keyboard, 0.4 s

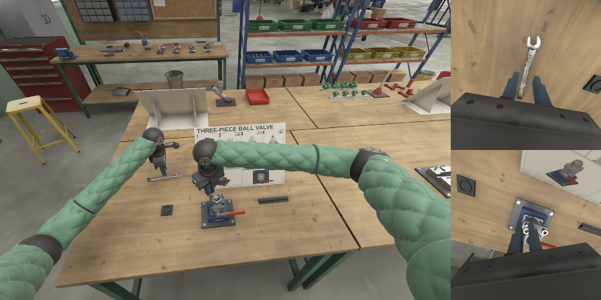R -61 626 443, 0 100 0, 78 0 62, 12. L -302 711 624, 0 100 0, 23 0 -97, 30. Base. Head 0 42. Camera 763, 0 68 74, 100 0 0

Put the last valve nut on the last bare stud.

R> f16 x12
